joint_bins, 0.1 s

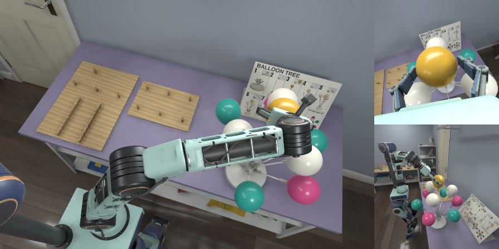R joints 69 18 7 69 35 69 -64, 439 -471 534, 69 -9 -72, -10 -99 4, 119. Torso joints 376. Base. Camera -68 -274 1225, 48 10 -87, 28 -96 5

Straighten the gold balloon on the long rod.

128 128 128 128 128 128 128 173 128 128 128 128
